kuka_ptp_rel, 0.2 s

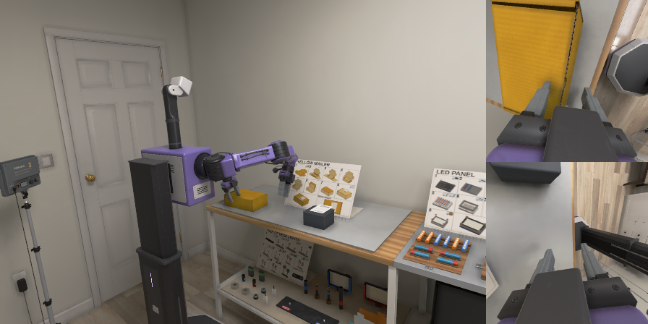R joints 105 45 59 77 -23 -121 154, 497 -318 147, -45 -3 -89, -89 -7 45, 54. L joints 77 30 87 110 -92 -90 17, 469 17 85, 28 -12 -95, -96 4 -28, 62. Torso joints 805. Base. Camera -849 -1163 655, 75 63 -20, 63 -78 -6

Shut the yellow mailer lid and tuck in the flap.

R: PTP_REL {A1 -0.02, A2 0.06, A3 0.01, A4 0.15, A5 -0.12, A6 0.12, A7 0.03}
L: PTP_REL {A1 0.84, A2 2.22, A3 1.83, A4 1.79, A5 3.68, A6 -2.43, A7 0.26}
L: GRIP(48.5)
